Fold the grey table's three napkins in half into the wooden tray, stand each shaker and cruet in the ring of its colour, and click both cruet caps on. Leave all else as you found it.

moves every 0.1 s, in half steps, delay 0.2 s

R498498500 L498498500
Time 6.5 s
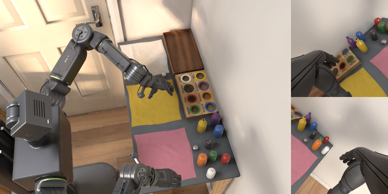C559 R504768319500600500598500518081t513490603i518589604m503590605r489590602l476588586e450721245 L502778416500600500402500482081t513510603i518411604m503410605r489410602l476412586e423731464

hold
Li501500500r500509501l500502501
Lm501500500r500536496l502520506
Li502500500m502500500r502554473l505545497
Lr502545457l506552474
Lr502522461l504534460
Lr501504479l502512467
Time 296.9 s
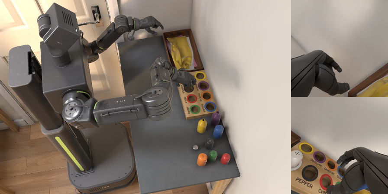C559 R533796440517598501598483501053t513507605i520572605m506572606r491534556l482533550e499722371 L502779517560579512423562484017t512481605i513439606m505464562r492466555l482467550e403811509

R502492354497532490500e475480414
R506494354497532490500e473492410
R510496354497532490500e469502407
R513498355497530492500e463504407
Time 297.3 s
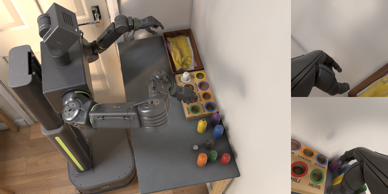C559 R533794417523597497596477486053t513507605i520572605m506572606r491534556l482533550e495716357 L502779516560579512423562484017t512481605i513439606m505464562r492466555l482467550e403810509

R517500357497530492500e461508409
R521500361496528494500e459516412
R527502368496528494500
R530506376496526494500
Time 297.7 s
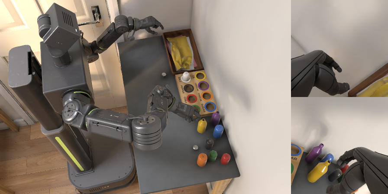C559 R535794393527596492591472470053t513507605i520572605m506572606r491534556l482533550e490717342 L502779516560579512423562484017t512481605i513439606m505464562r492466555l482467550e403811509

R533510384496524494500
R534512394496522494500
R533516406496518496500e473538456
R528520420496516498500e477548460
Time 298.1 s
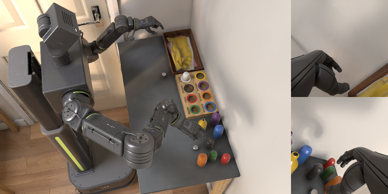C559 R540794373529595487585468458053t513507605i520572605m506572606r491534556l482533550e483720329 L502779516560579512423562484017t512481605i513439606m505464562r492466555l482467550e403810509

R521530439e483556467
R515540459498506498500e493556481
R508546479e499548488
R503546490
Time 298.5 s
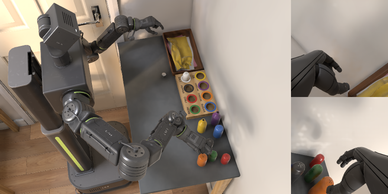C559 R546798359528594482580467451053t513507605i520572605m506572606r491534556l482533550e479727322 L502779516560579512423562484017t512481605i513439606m505464562r492466555l482467550e403811509

R498542496
R498540498e508526505
R498538500e506528502
R498536502e508528507
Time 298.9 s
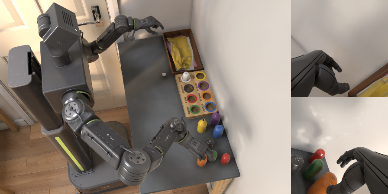C559 R547805356529594482580466450053t513507605i520572605m506572606r491534556l482533550e479734321 L502779516560579513423562484017t512481605i513439606m505464562r492466555l482467550e403810509

R498534502e509524509
R498530502
R498520502
hold
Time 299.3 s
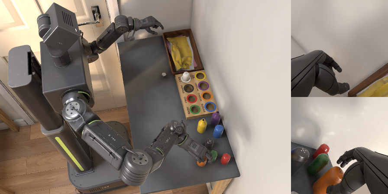C559 R547812356529594482580466450053t513507605i520572605m506572606r491534556l482533550e480738322 L502779516560579513423562484017t512481605i513439606m505464562r492466555l482467550e403810509

hold
hold
hold
hold
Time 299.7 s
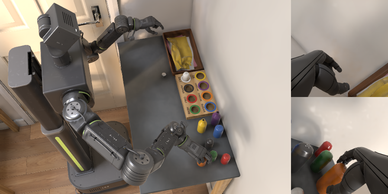C559 R547814356529594482580466450053t513507605i520572605m506572606r491534556l482533550e481740322 L502779516560579513423562484017t512481605i513439606m505464562r492466555l482467550e403811509

hold
R498498502
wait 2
R500498500t500505500i500495500m500495500
R502498500
Ri500495500m500495500
Rt500504500i500495500m500494500
Rt500504500i500495500m500494500
Rt500499500i500495500m500494500
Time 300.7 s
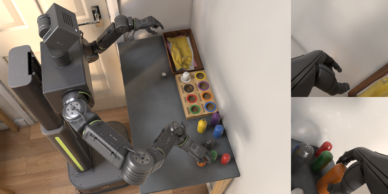C559 R547814356529594482580466450044t513510605i520568605m506567606r491534556l482533550e481740323 L502779516560579513423562484017t512481605i513439606m505464562r492466555l482467550e403811509

Ri500495500m500499499
Ri500495500
Ri500495500
Rt500501500i500499500
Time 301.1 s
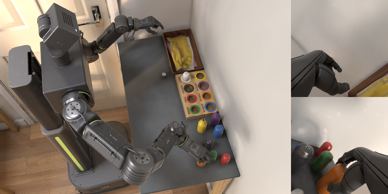C559 R547814356529594482580466450040t513510605i520562605m506563606r491534556l482533550e481740323 L502779516560579513423562484017t512481605i513439606m505464562r492466555l482467550e403811509

Rt500507499i500498499m500497499r500500499
Rt500510499i499497499m500496499r500500497l500500498
hold
Rt501510499i499495499m499495499
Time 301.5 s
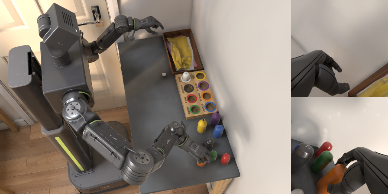C559 R547814356529594482580466450039t513510605i520560605m506563605r491534556l482533550e481739323 L502779516560579513423562484017t512481605i513439606m505464562r492466555l482467550e403811509

Rt501511499i500494499m499494499r500500498l501500498
Rt501512499r500500498
Rt501514498i499492498m500493498r500500498l501501498
Rt501515498m500492498r500500498l500500498
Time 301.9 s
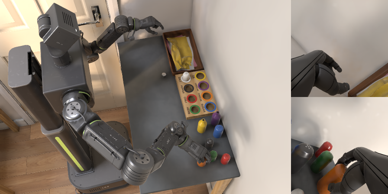C559 R547814356529594482580466450036t513512604i520559605m505562605r491534552l482533547e481740323 L502779516560579513423562484017t512481605i513439606m505464562r492466555l482467550e403811509

R498490500i499492498r500500498
R498476500t501516498r500500498l500500498
R498454500r500501498
R496436502500498500500t501517497
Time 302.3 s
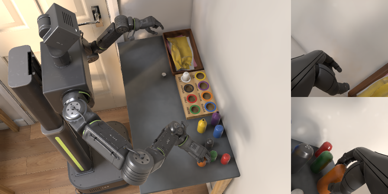C559 R547814356529594482580466450035t513512605i520558605m505561605r492533550l482533545e481739322 L502779516560579513423562484017t512481605i513439606m505464562r492466555l482467550e403811509

R489424515500494500500i499492499m500492498l500501499
R479420534500486500500t501519496i499491498m500491498r500501499e483472487
R471426562500476500500t501520496e491468493
R465438586500468500500r500501499
